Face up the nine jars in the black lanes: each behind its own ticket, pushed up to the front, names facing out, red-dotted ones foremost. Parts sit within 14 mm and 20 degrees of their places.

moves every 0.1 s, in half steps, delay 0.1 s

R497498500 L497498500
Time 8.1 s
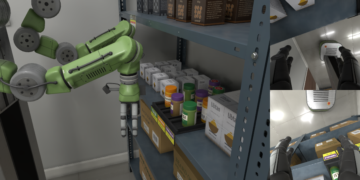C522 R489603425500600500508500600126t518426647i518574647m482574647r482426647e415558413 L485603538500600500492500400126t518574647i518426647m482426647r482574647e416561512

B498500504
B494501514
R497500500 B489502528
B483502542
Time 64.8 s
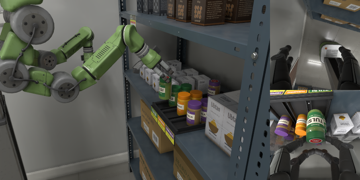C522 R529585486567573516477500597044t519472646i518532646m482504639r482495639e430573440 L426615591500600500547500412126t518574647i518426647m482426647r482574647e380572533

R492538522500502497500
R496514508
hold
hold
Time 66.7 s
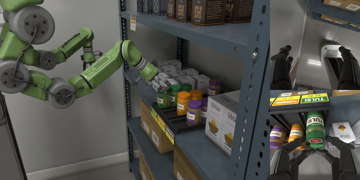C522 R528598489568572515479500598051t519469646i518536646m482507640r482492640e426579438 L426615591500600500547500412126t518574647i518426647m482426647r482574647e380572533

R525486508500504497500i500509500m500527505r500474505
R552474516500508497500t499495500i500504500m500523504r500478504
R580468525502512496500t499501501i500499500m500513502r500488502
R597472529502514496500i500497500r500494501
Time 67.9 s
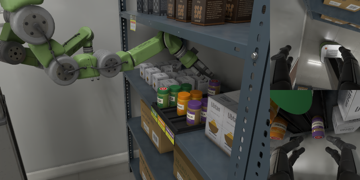C522 R580589504574567497504501600062t518461646i518539647m482539646r482461647e467560464 L426615592500600500547500412126t518574647i518426647m482426647r482574647e380572532

R547496510
R515496503
R499500498
hold
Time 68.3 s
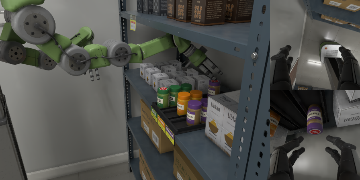C522 R589589506575566493508500600062t518461646i518539647m482539646r482461647e476552469 L426615592500600500547500412126t518574647i518426647m482426647r482574647e380572532

hold
hold
hold
R509514498502510509500
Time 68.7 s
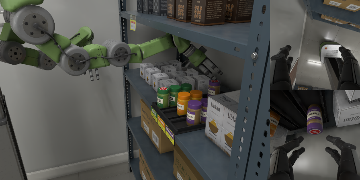C522 R589589506575565494508500600062t518461646i518539647m482539646r482461647e476552469 L426615592500600500547500412126t518574647i518426647m482426647r482574647e380572532

R516528497504518517500t500503500i500497500m500497500r500503500
R515534496501514514500t500508500i500492500m500492500r500508500
R509538495501506507500t500512500i500488500m500488500r500512500
R502528496t500512500i500488500m500488500r500512500
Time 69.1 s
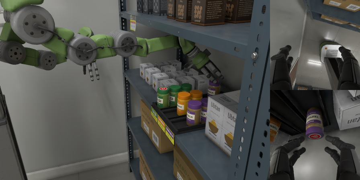C522 R592596506569572488517500599053t518466646i518535647m482534646r482466647e482543472 L426615592500600500547500412126t518574647i518426647m482426647r482574647e380572532

Rt500505500m500489500r500511500
Rt500513496i500480494m500484495r500517495
Rt500526490i500460483m500468485r500532485
R497500497t500537482i500448471m500459475r500541474
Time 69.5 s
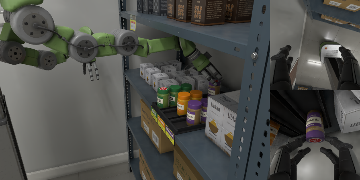C522 R592597505569572488517500598045t518470647i518532647m482518644r482483644e484542473 L426615591500600500547500412126t518574647i518426647m482426647r482574647e380572532

R497484497i500449472m500471482r500529481
R493468495499500498500t500540481i500446469m500476485r500524485e492504496
R480458488498500491500m500476486r500524486e473536489
R461460478499498486500
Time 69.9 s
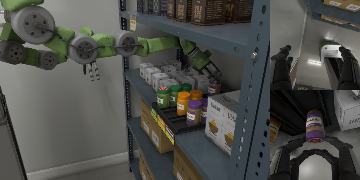C522 R592594505569571488517500599044t518472646i518531646m482505638r482495638e483543472 L426615592500600500547500412126t518574647i518426647m482426647r482574647e380572532

R445458465496498480500
R434452458494500474500
R425444453495500468500
R418440448495500465500
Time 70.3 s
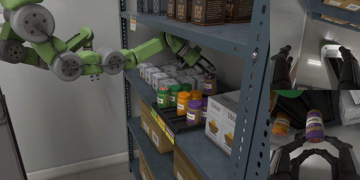C522 R581585498579560487516500599044t518472646i518531646m482505639r482495639e469558466 L426615591500600500547500412126t518574647i518426647m482426647r482574647e380572532

R415438443495500468500
R415440441494500474500
R421452436
R424466430500504497500
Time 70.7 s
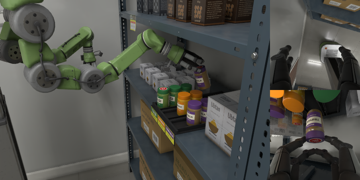C522 R564572487589543486515500599044t518472646i518531646m482505639r482495639e450572455 L426615592500600500547500412126t518574647i518426647m482426647r482574647e380572532

R425482422502506512500
R426492416504506520500
R429498414506506529500
R434504414505508532500
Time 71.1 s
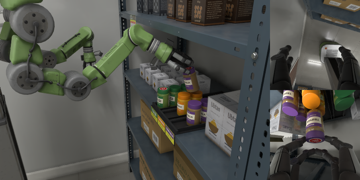C522 R550570473586549485517500599044t518472646i518531646m482505639r482495639e439575446 L426615592500600500547500412126t518574647i518426647m482426647r482574647e380572533

R446518425505508532500
R462536435506506529500
R480562438505504525500
R494580440504502517500
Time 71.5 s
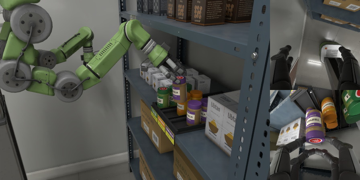C522 R538575456572568485521500598044t518472646i518531646m482505639r482495639e434573440 L426615591500600500547500412126t518574647i518426647m482426647r482574647e380572533

R504582448
R510566458500500503500
R507538476
hold
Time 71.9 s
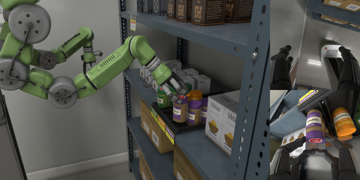C522 R540591447567572485522500598044t518472646i518531646m482505639r482495639e430577436 L426615591500600500547500412126t518574647i518426647m482426647r482574647e380572533

R499498498
hold
R499498498
R497508497
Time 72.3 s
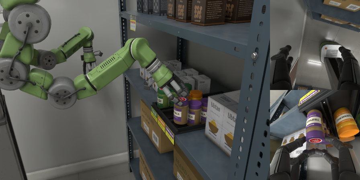C522 R540592446568572485522500598044t518472646i518531646m482505639r482495639e430577436 L426615592500600500547500412126t518574647i518426647m482426647r482574647e380572533

R497520497501498502500t501530489i499456481m500481489r500519489
R496526498t500511498i500483497m500493497r500507497
R496524498t500499500i500500501m500500501r500500501
R496516498i500501500m500501500r500499500
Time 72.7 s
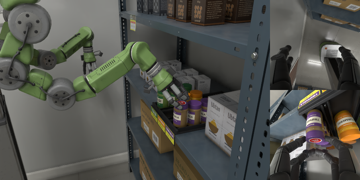C522 R540596446567573486521500598045t518471646i518532647m482506640r482494640e429578435 L426615591500600500547500412126t518574647i518426647m482426647r482574647e380572533

Rt500499499i500501499m500501499r500499499
Rt500499499i500501499m500502499r500499499
Rt500495500i500505500m500508502r500492502
Rt500488500i500511499m500524505r500476505
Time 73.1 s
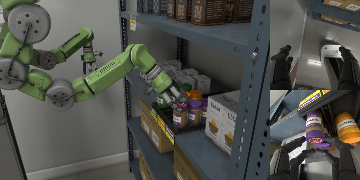C522 R539597446567573486521500598050t518468646i518534647m482508640r482492640e428579435 L426615591500600500547500412126t518574647i518426647m482426647r482574647e380572533

Rt500489501i500509500m500526506r500473506
R510490502t500495501i500504500m500522504r500478504
R532470507499500496500t500501500i500498500m500513502r500487502
R558460514t500504500i500496500
